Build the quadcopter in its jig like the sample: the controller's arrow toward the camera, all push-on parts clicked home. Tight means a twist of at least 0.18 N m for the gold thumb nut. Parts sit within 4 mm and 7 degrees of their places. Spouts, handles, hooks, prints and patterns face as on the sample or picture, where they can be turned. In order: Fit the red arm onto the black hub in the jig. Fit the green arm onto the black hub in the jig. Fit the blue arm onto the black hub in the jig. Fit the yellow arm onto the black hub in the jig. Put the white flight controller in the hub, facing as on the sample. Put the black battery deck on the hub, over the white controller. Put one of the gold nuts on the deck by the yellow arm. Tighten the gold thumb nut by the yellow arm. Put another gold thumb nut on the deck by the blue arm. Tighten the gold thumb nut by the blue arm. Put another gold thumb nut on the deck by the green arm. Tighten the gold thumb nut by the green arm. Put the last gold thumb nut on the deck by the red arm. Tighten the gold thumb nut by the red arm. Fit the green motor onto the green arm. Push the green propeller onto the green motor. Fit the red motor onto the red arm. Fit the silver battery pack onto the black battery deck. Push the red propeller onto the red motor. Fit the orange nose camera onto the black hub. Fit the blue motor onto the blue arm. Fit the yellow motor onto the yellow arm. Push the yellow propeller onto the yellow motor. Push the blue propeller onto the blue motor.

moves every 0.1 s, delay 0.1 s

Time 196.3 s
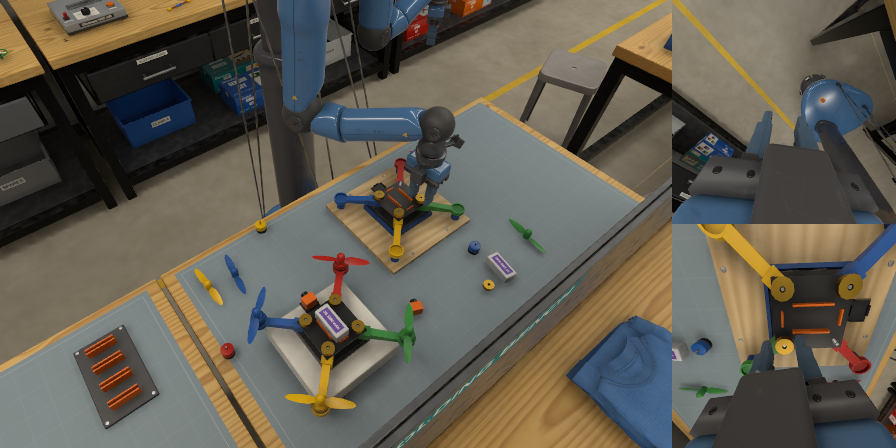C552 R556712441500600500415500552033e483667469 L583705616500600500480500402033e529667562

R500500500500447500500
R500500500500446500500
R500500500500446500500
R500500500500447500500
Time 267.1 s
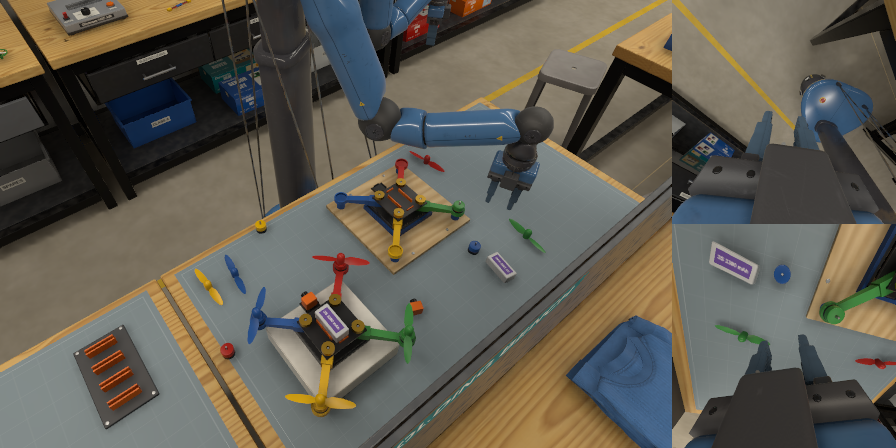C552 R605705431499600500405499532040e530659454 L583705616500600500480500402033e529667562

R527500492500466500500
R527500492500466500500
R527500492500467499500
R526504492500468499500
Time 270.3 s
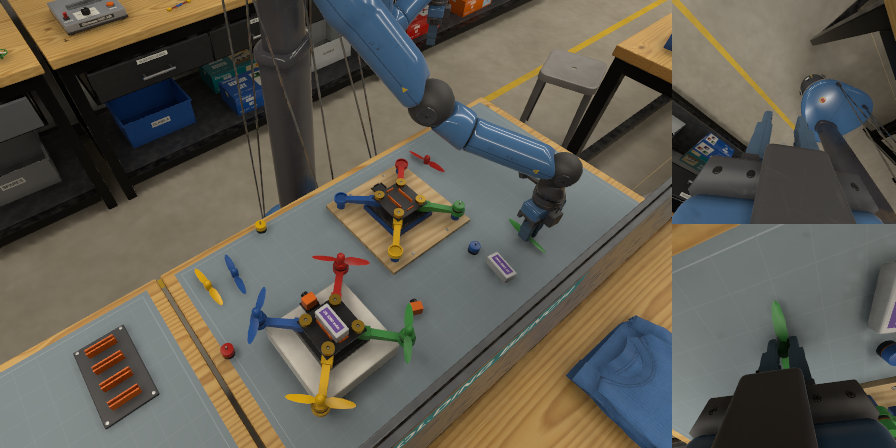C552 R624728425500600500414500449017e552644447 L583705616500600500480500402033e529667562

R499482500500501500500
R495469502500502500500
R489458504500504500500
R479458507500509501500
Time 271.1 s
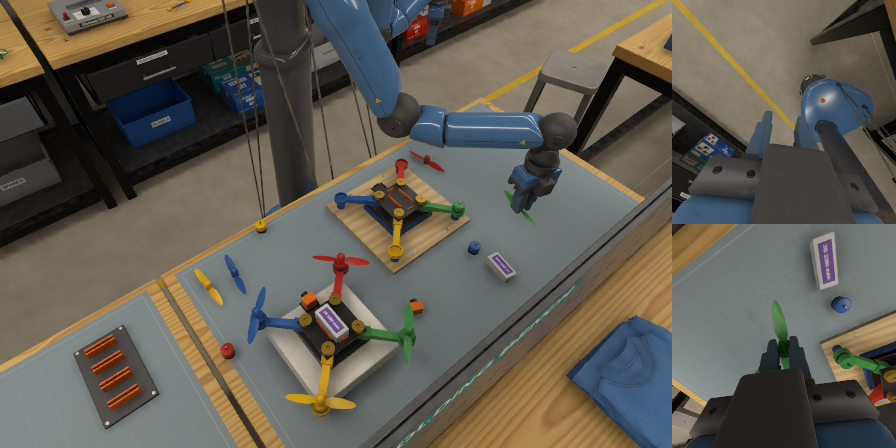C552 R608704429500600500404500471017e530659454 L583705617500600500480500402033e529667562

R452500515501521500500
R454505515500520500500
R458507514500518501500
R469510510500513501500
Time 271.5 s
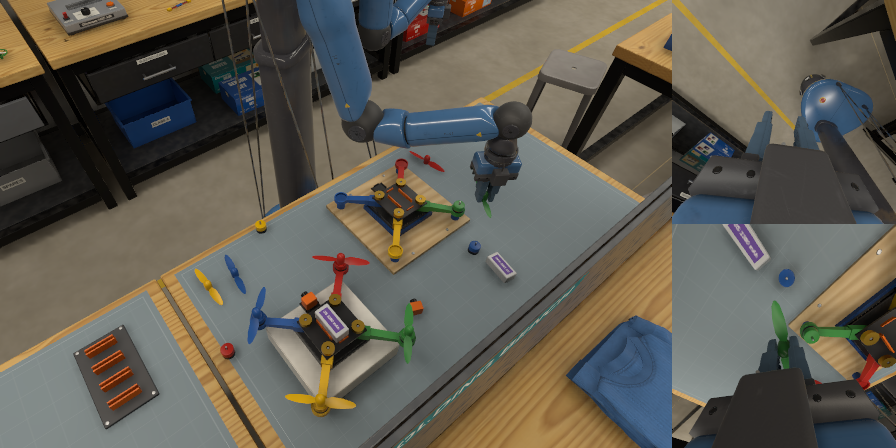C552 R587704435501600500400501502017e511666459 L583705616500600500480500402033e529667562

R482511505500508501500
R493507502
hold
R500500500
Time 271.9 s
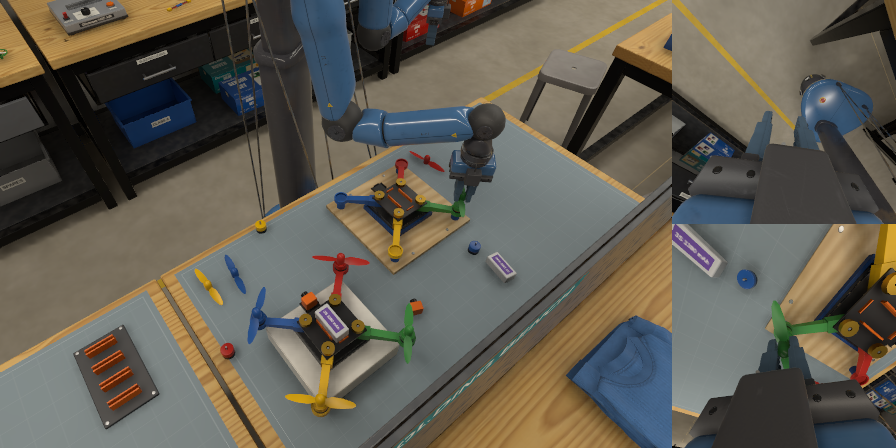C552 R580708437500600500401500512017e506667461 L583705617500600500480500402033e529667562

hold
hold
R500502500
R500505500
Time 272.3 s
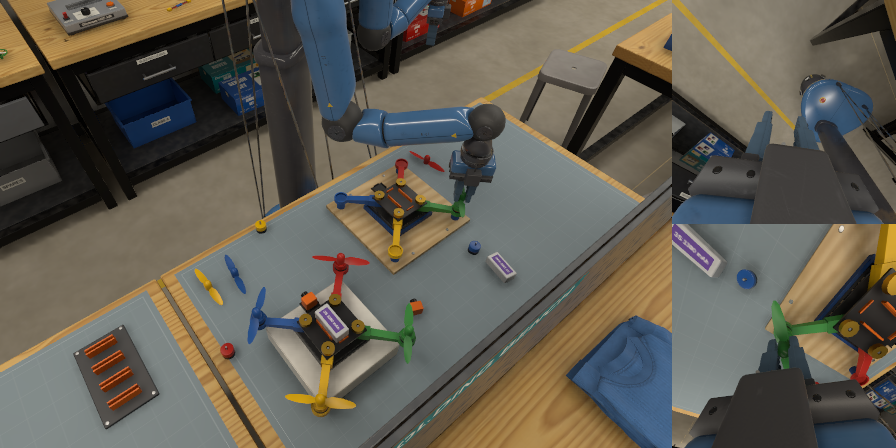C552 R580708437500600500401500512017e506667461 L583705617500600500480500402033e529667562

R500506500
R500505500
R500504500
R500504501
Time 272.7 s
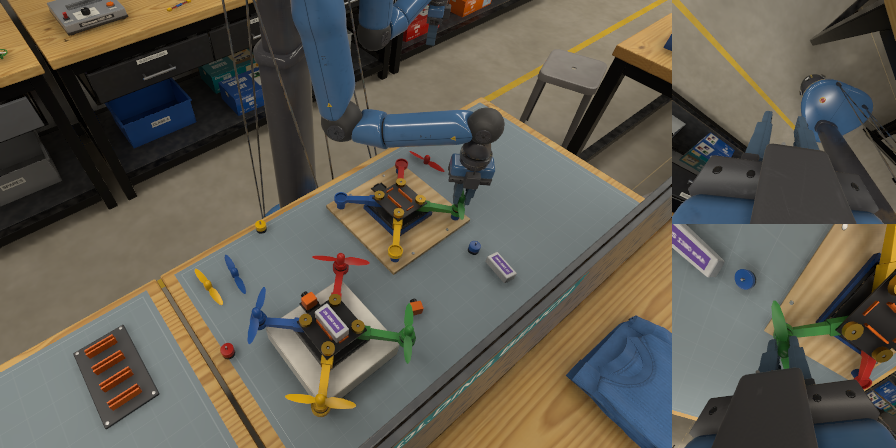C552 R581710437500600500401500512017e506667461 L583705616500600500480500402033e529667562

R500504501
R500504500
hold
R500501500
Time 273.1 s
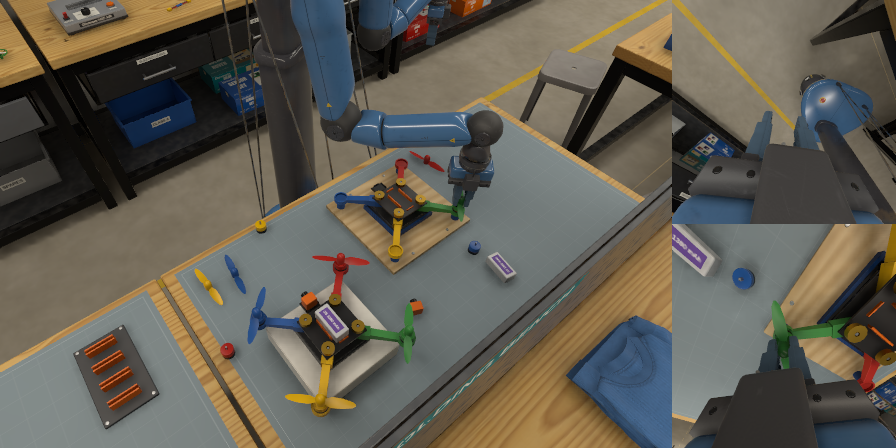C552 R581712438500600500401500512017e506667461 L583705617500600500480500402033e529667562

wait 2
R500504500
R500507500
R500511500
R499514500
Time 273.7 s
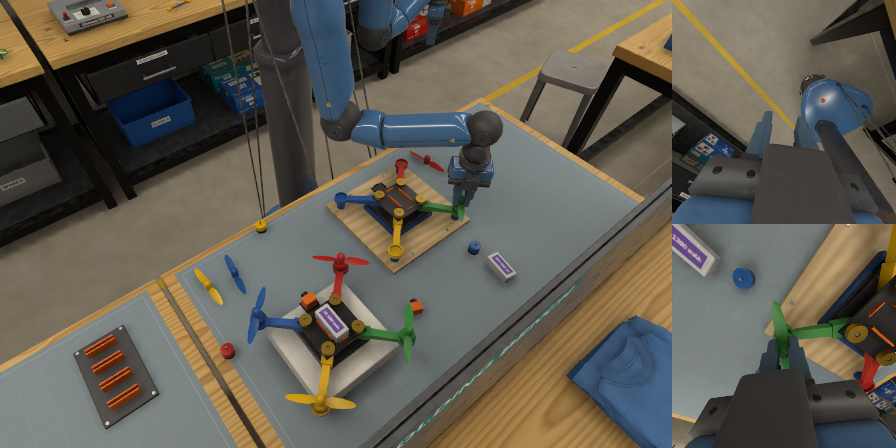C552 R581712438500600500401500512017e506667461 L583705617500600500480500402033e529667562

R499514499
R499512499
R499507500
R499501500
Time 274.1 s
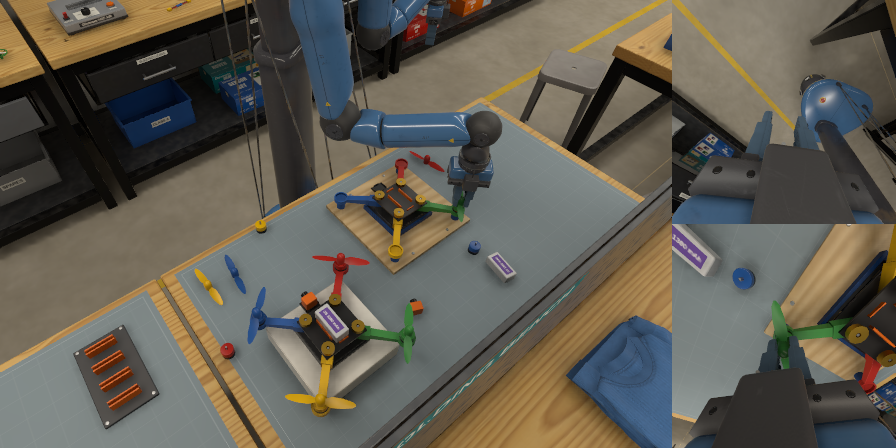C552 R581712438500600499401500512017e505667461 L583705617500600500480500402033e529667562

R500500500501500500500
hold
hold
hold
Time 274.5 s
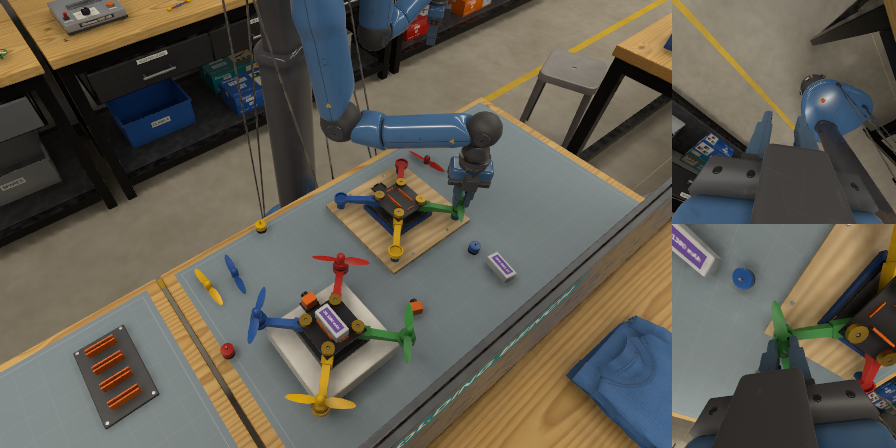C552 R581712438500600500401500512017e505667461 L583705616500600500480500402033e529668562

hold
R500500500500500500529
hold
hold
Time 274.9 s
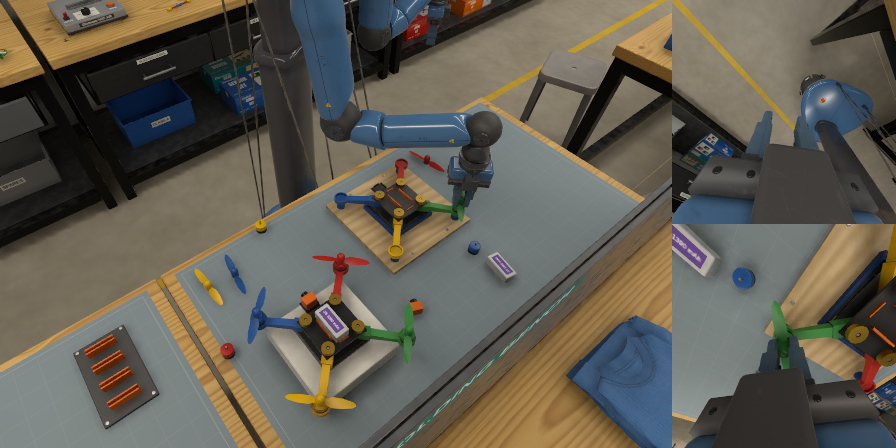C552 R581712438501600500401501512017e505667461 L583705616500600500480500402033e529667562

hold
hold
hold
R500499500
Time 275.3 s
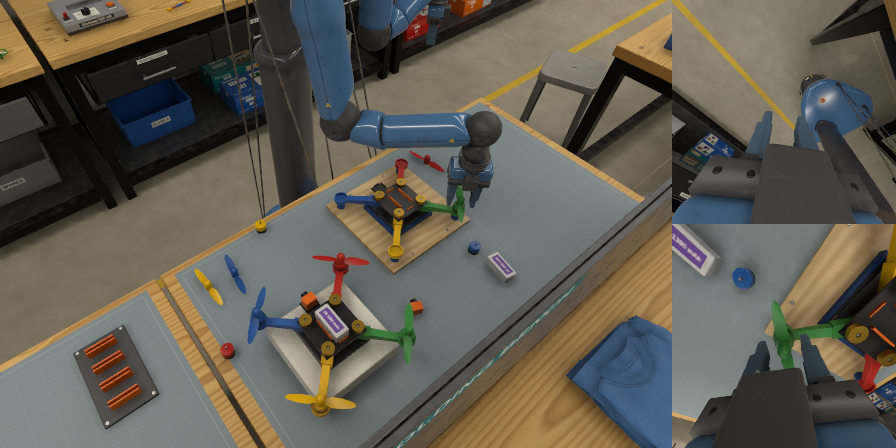C552 R581712438501600500401501512046e505667461 L583705617500600500480500402033e529667562

R500491500
R499480499
R499465497498500494500
R495456494496500488500
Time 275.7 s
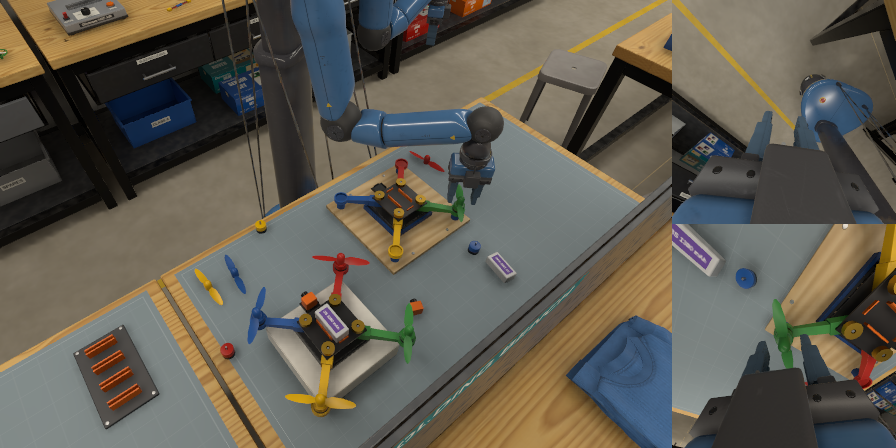C552 R581706437502600499401502512046e505667461 L583705616500600500480500402033e529667562

R480466485495500489500
R466481475495500493500
R458492470496500497500
R455498469497500501500
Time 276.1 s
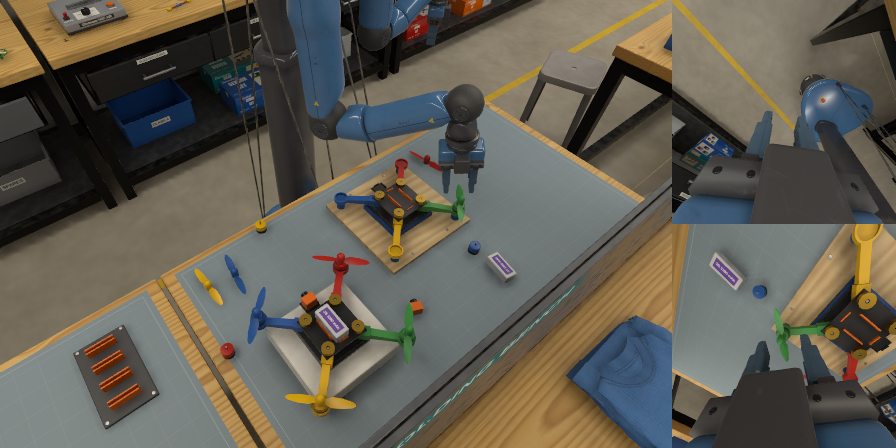C552 R570693429516598493402517511046e493668465 L583705617500600500480500402033e529667562

R454501469497500502500
R455501469497500503500
R454501469496500503500
R454500468496500503500
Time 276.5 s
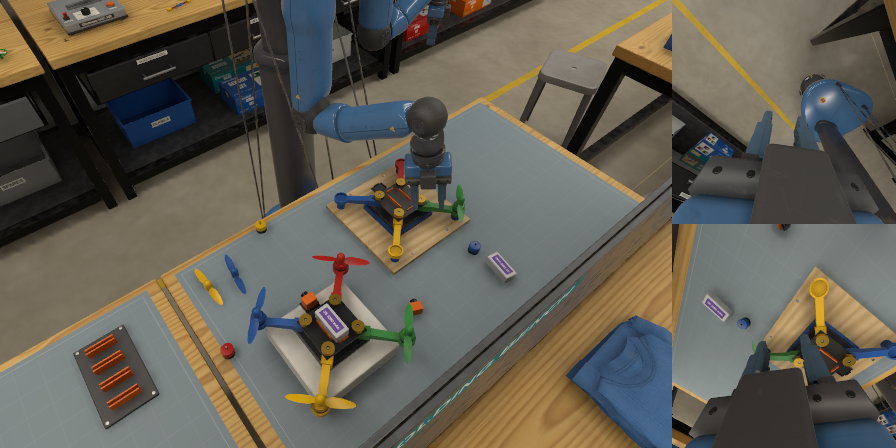C552 R553693417515598490402516510046e488667469 L583705616500600500480500402033e529667562

R453500468497500504500
R453501468498500504500
R454501469498501504500
R454500468498501505500
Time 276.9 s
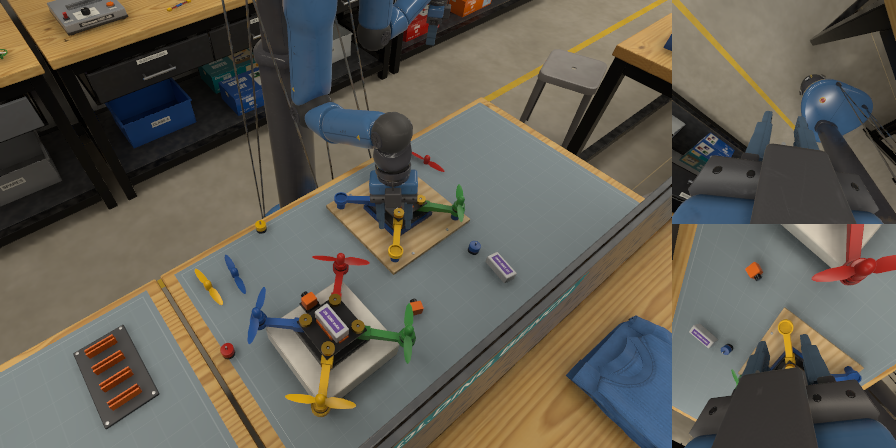C552 R530693401510598486401512510046e489667473 L583705617500600500480500402033e529667562

R453500468498500505500
R453501469498500504500
R453501469499501504500
R453500469499501504500
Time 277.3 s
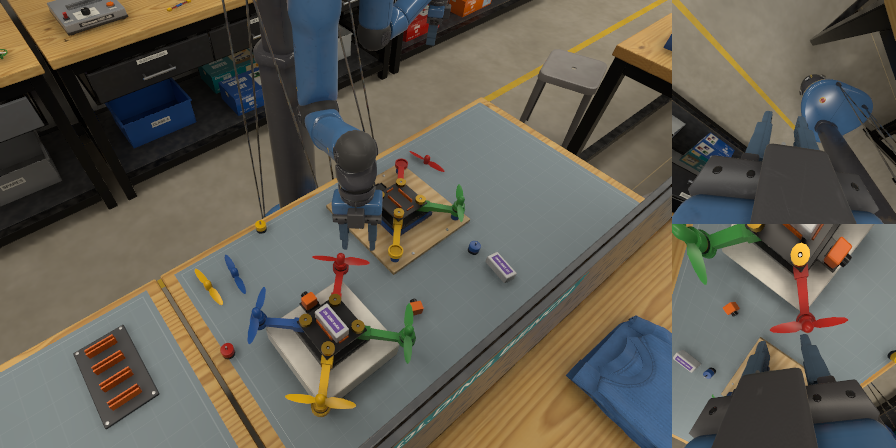C552 R510693387505598483401507510046e493668467 L583705617500600500480500402033e529667562

R454500469499500504500
R454500469500500504500
R453500468500501504500
R453500469
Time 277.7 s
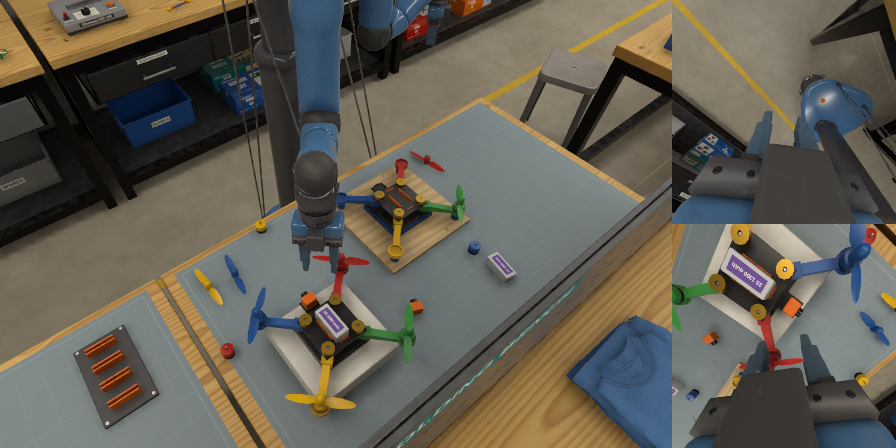C552 R490693373500598483401502510046e492667455 L583705616500600500480500402033e529667562

R453500469500500503500
R454500469500500503500
R454500469500500503500
R454500469
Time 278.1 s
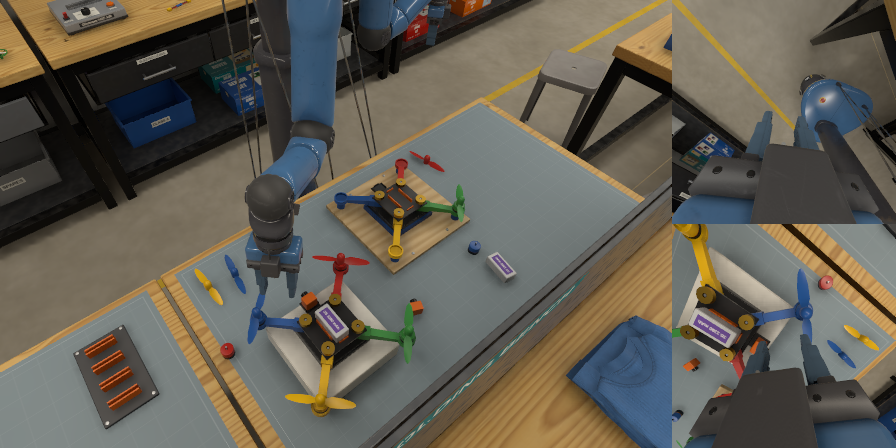C552 R470693359497598483401499511046e487664440 L583705616500600500480500402033e529667562

R454501469501500502500
R457505471503500501500
R469521480509500498500
R482537490515500495500
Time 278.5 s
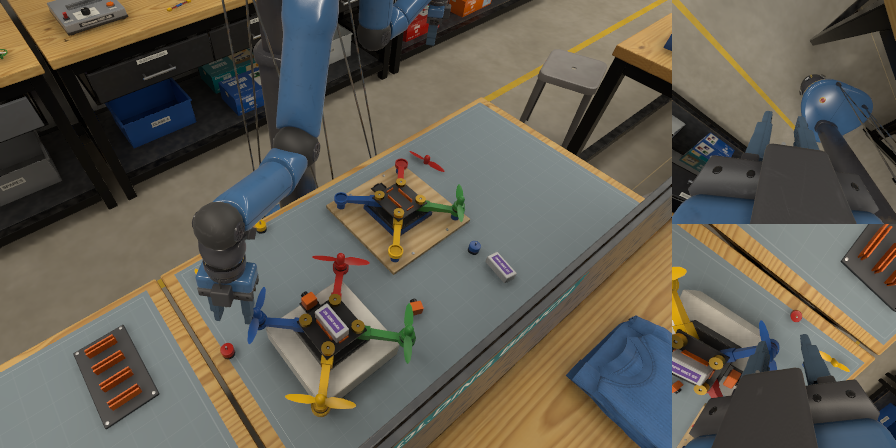C552 R451695346496599487401497510046e479657425 L583705616500600500480500402033e529667562

R491544496511500496500
R496542498
R499534500
R500524500
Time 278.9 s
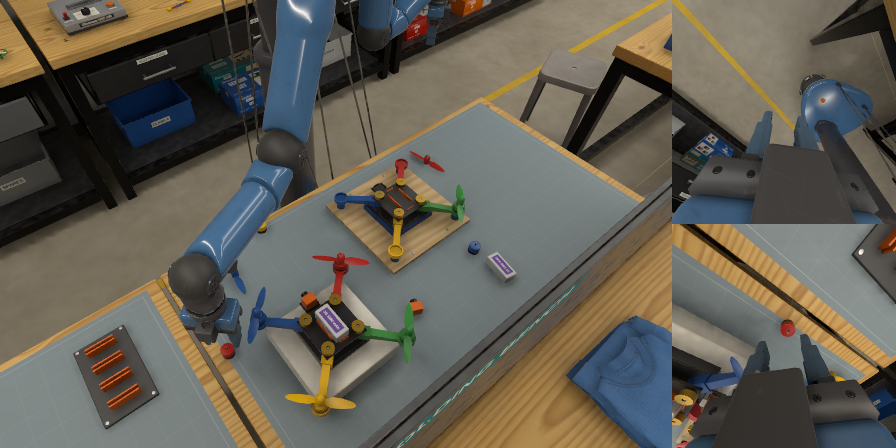C552 R448714344501600500401501510046e476653419 L583705616500600500480500402033e529667562

R500512500
R500503500
hold
hold
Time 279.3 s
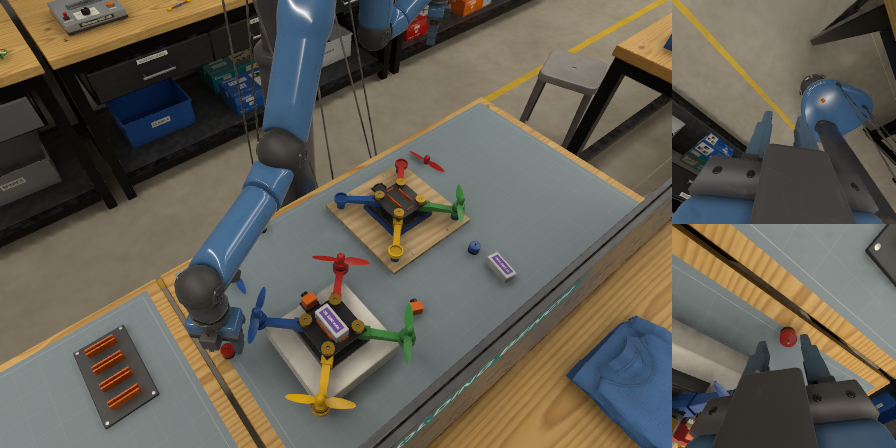C552 R448718345500600500401500510046e476653419 L583705617500600500480500402033e529667562

R498504502
R497509504501500500500
R497513503
R498515501
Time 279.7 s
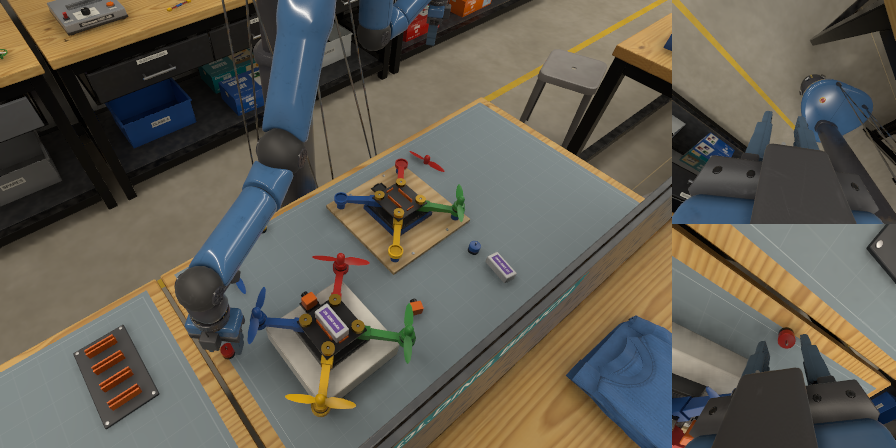C552 R447721345500600500401500510046e475653419 L583705617500600500480500402033e529667562

R499514501
R499511501
R500506500
hold
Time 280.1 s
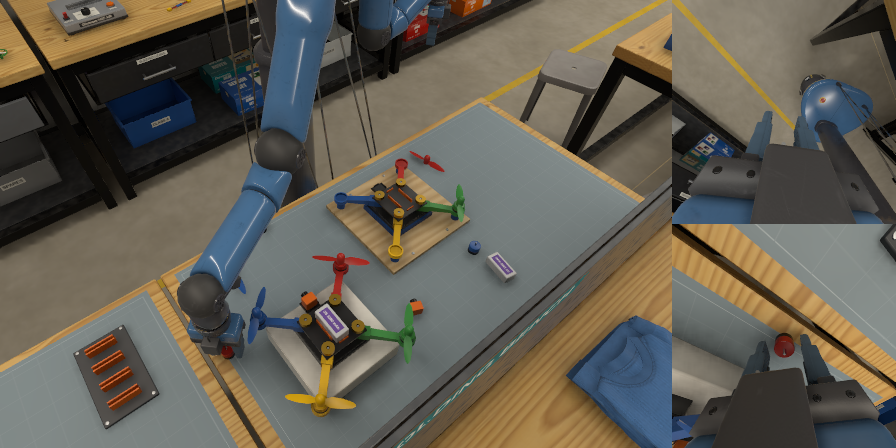C552 R446727346500600501401500510046e475653418 L583705616500600500480500402033e529667562

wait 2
R500500500500500500460
R500500500500500500460
R500499500500500500460
hold
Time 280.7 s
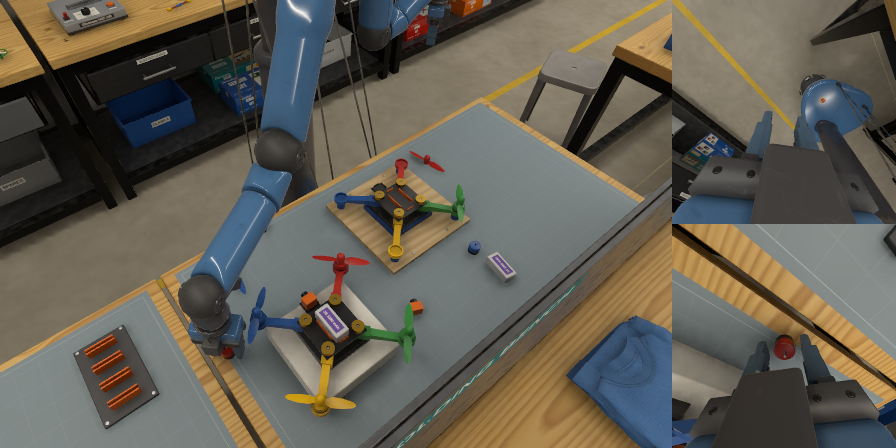C552 R446727346500600500401500510039e475653418 L583705616500600500480500402033e529667562

R500500501500500500461
hold
R500498500
R500490500
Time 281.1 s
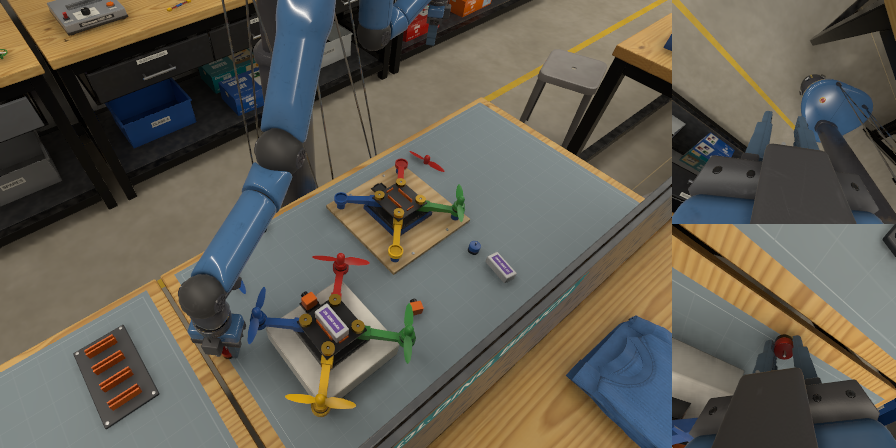C552 R446727346500600500401500510026e475653419 L583705616500600500480500402033e529667562

R500479500
R501465501
R503452502499500500500
R507447504496500502500
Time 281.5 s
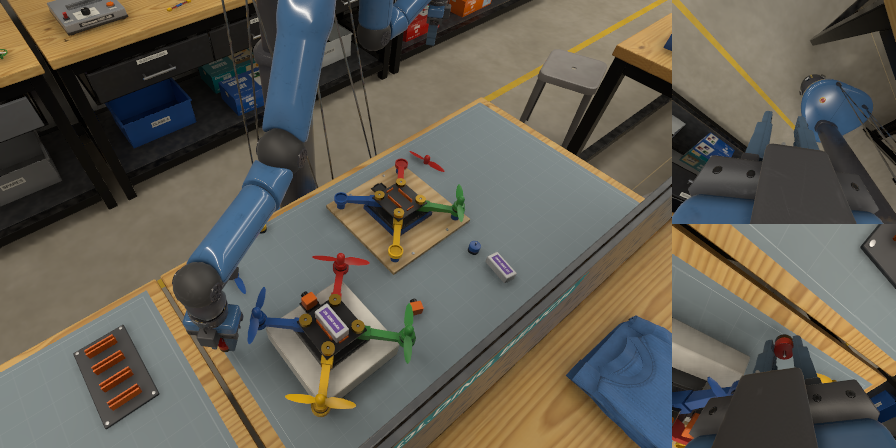C552 R447712346500600499401500510026e476654421 L583705616500600500480500402033e529667562

R512448506492500503500
R521455511488500504500
R531465516486500505500
R540480523490499502500
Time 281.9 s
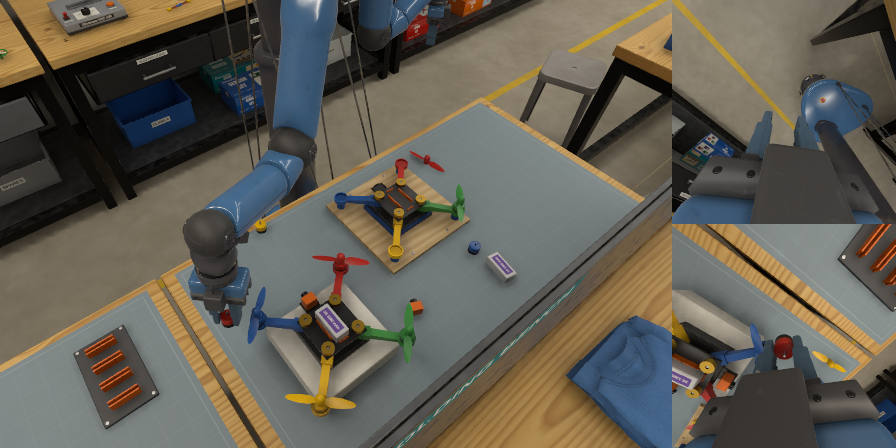C552 R456692351494598482401496510026e483661433 L583705616500600500480500402033e529667562

R545493528
R547500529499499498500
R548502529500499497500
R548501529500498497500
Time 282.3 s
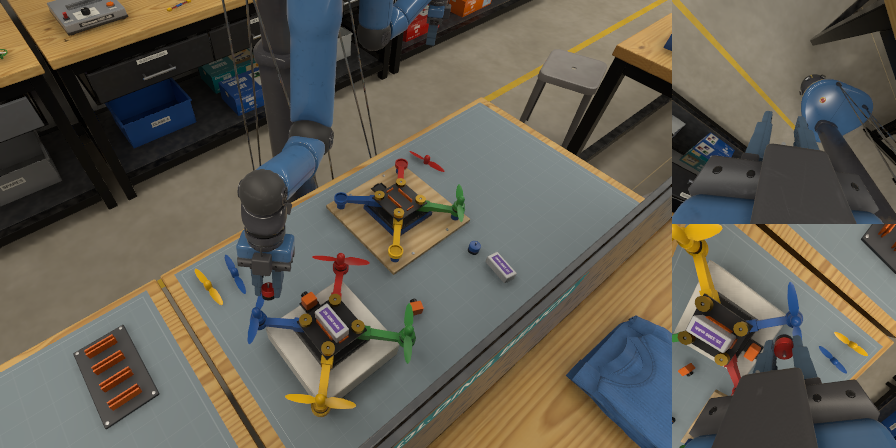C552 R476690364496598478400498509026e490666448 L583705616500600500480500402033e529667562

R548500530500498497500
R548501530500499497500
R548501530500499496500
R548501530501498496500
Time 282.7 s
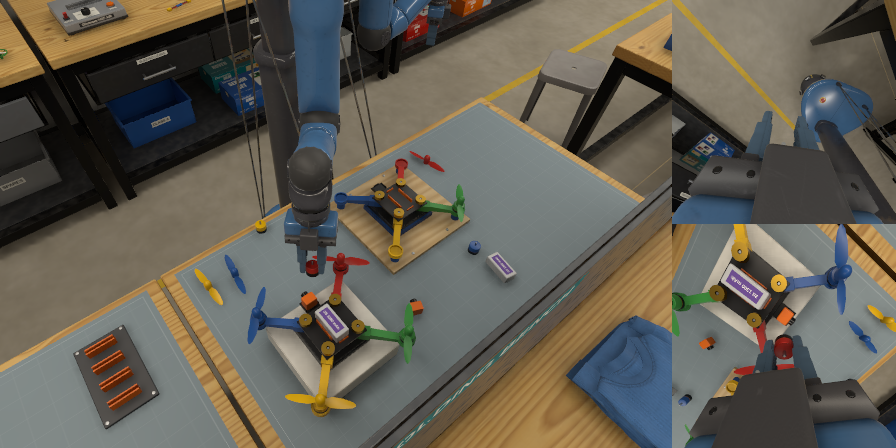C552 R497690377500597478400502507026e493668463 L583705617500600500480500402033e529667562

R547501530501498496500
R548501531501498496500
R548500531501498495500
R547500531502498495500
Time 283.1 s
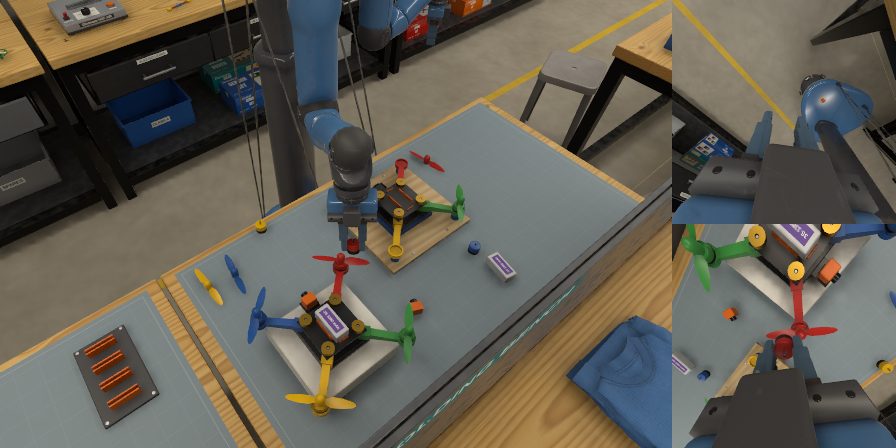C552 R517690391506598479400507504026e491667472 L583705616500600500480500402033e529667562

R546500533502498495500
R544501536502498495500
R542501539503499495500
R537500543504499496500
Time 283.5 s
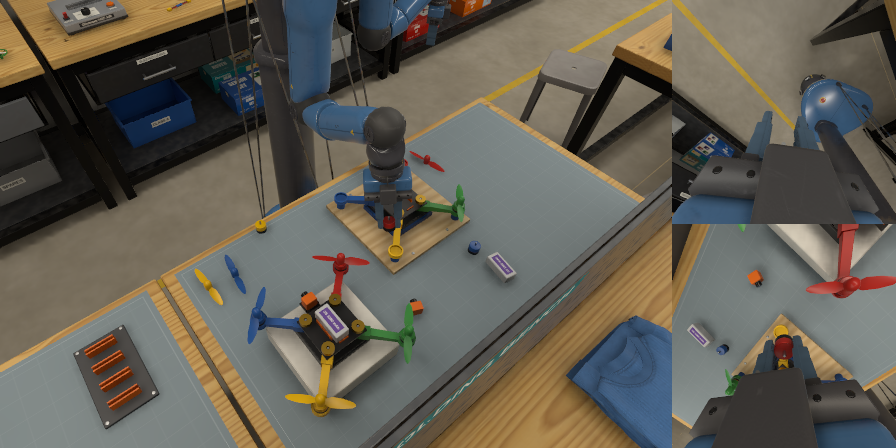C552 R536690407513598482401513502026e485667476 L583705616500600500480500402033e529667562

R533500547504498496500
R527501550504498496500
R522501552504499496500
R516500554505499496500
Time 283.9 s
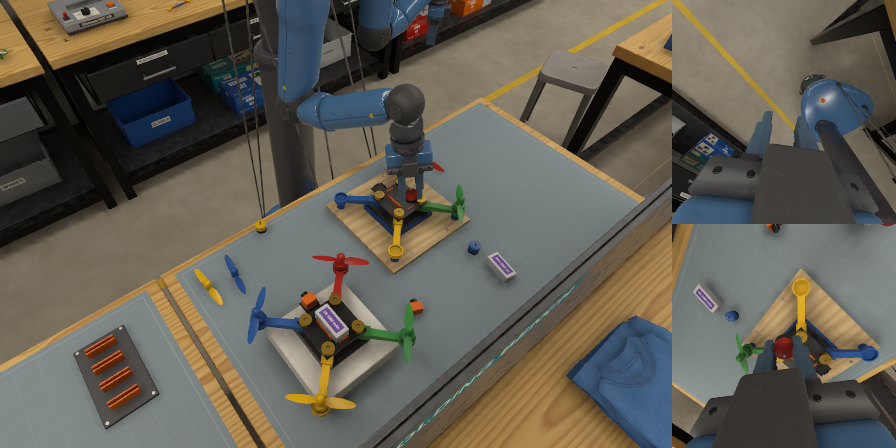C552 R548691429518598487402518501026e476665476 L583705616500600500480500402033e529667562

R510500556506499497500
R505501557506499498500
R503501557506499498500
R501502557507499499500
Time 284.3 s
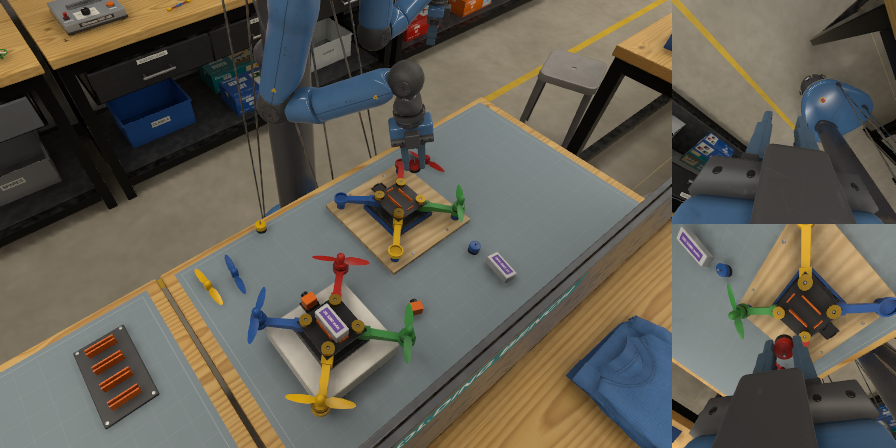C552 R550690454521598495402521501026e465663470 L583705617500600500480500402033e529667562

R500505556507499501500
R498516549505499508500
R497528539502499514500
R498537526500500514500
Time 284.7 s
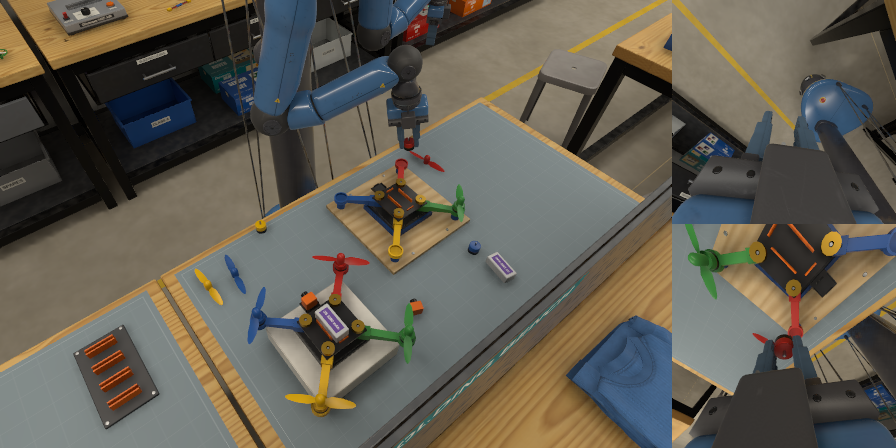C552 R549697475510599501401510501026e469664461 L583705616500600500480500402033e529667562

R498541515500500511500
R498535508500500506500
R499525503
R499513501
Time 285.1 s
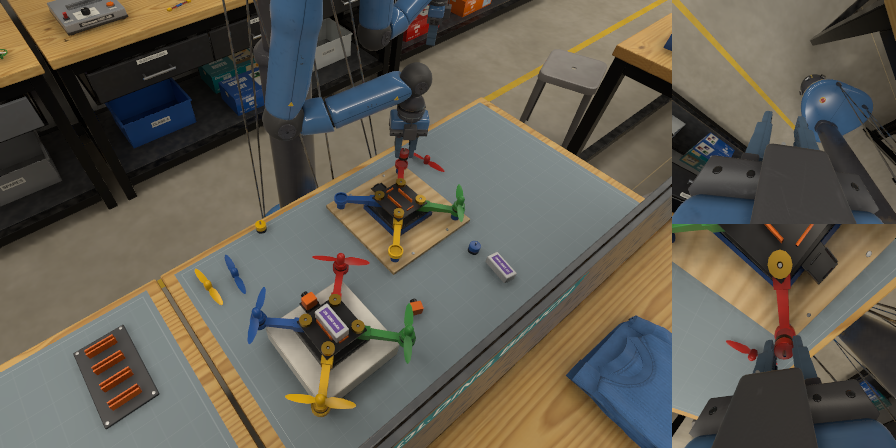C552 R549712479500600500400500501026e472665460 L583705617500600500480500402033e529667562

hold
R500500500
hold
hold
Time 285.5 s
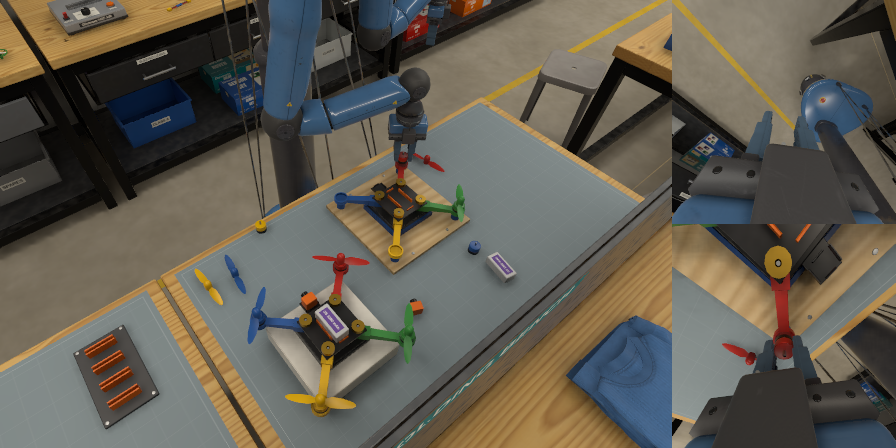C552 R548713479500600500400500501026e472665460 L583705616500600500480500402033e529667562

hold
R500501500
R500503500
R500505500
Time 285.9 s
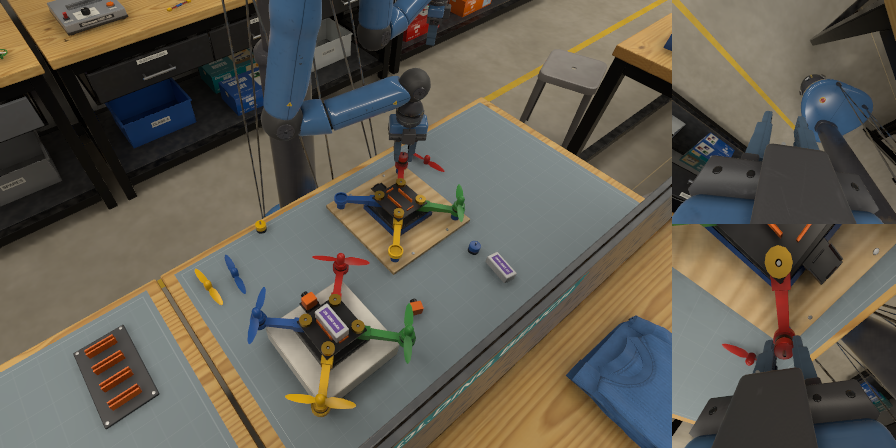C552 R548714479500600500400500501026e472665460 L583705616500600500480500402033e529667562

R499505500
R500504500
R500504500
R500504500
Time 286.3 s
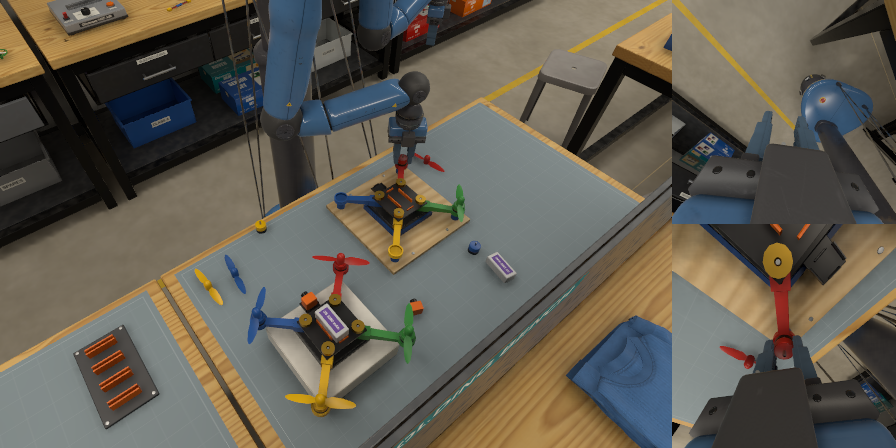C552 R548716479500600500400500501026e471665460 L583705617500600500480500402033e529667562

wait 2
R500504500
R500507500
R500510500
R500513500
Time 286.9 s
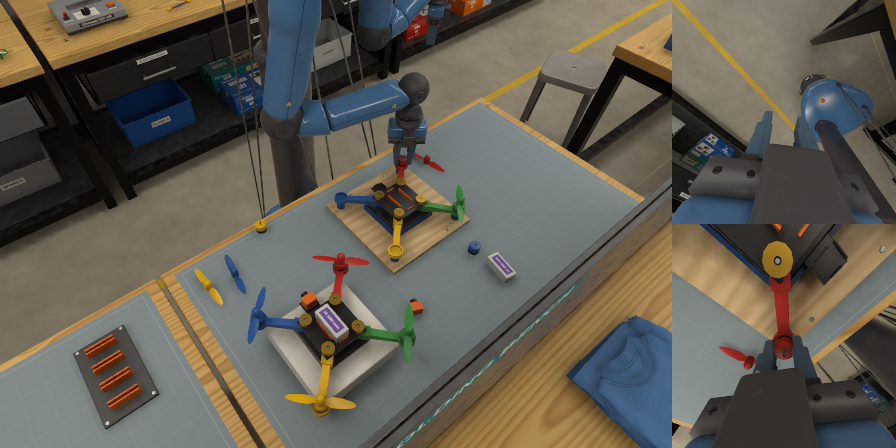C552 R548717479500600500400500501026e471665460 L583705617500600500480500402033e529667562

R500514500
R500512499
R500507499
R500501499
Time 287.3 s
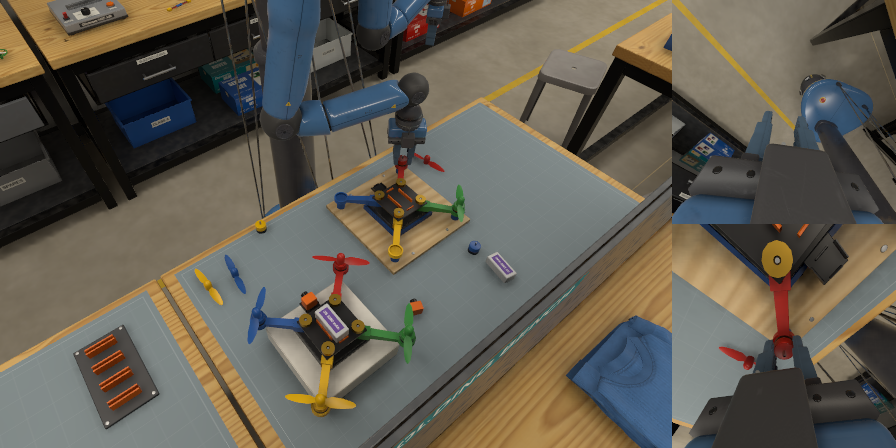C552 R548717479500600500400500501026e471665460 L583705617500600500480500402033e529667561

R500500499
hold
hold
R500500500
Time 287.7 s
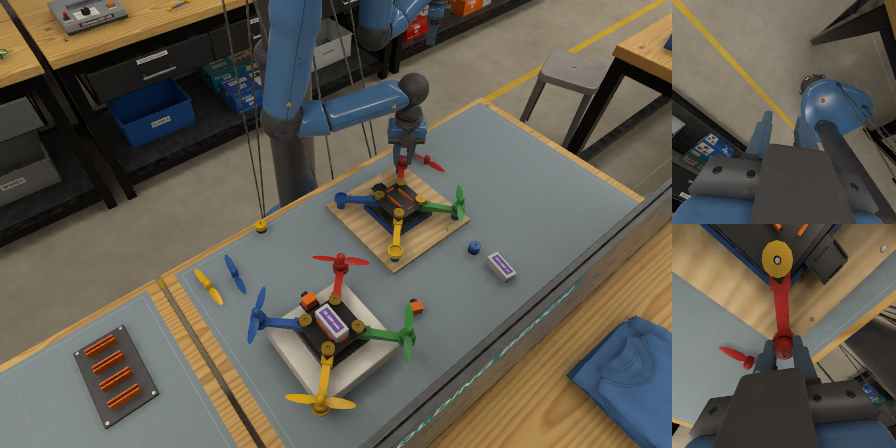C552 R548717479500600500400500501026e471665460 L583705617500600500480500402033e529668562

R500500500500500500526
hold
hold
hold
hold
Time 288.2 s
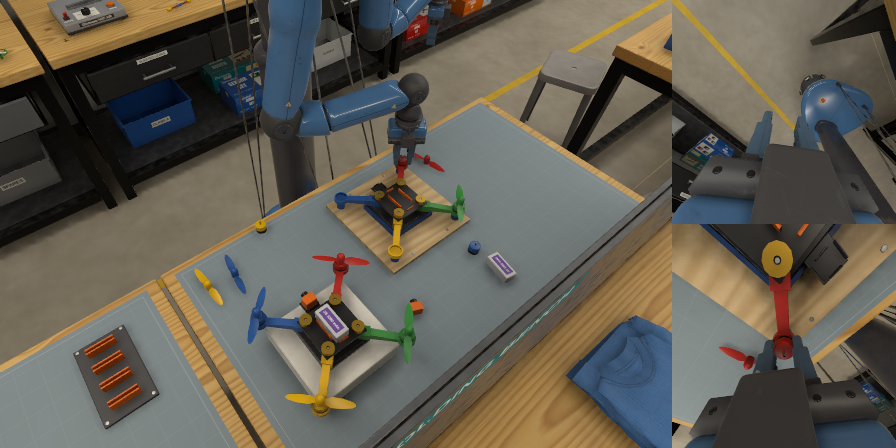C552 R548717479500600500400500501031e471665459 L583705617500600500480500402033e529667562

hold
hold
hold
R500498500
R500491500
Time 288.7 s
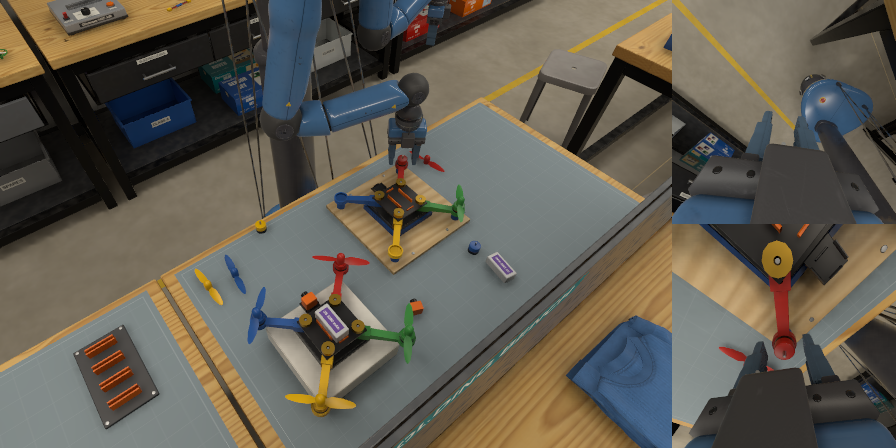C552 R548717479500600500400500501052e471665459 L583705616500600500480500402033e529667562

R502482498
R511474491500498500500
R521472482500496501500
R531481473499494501500
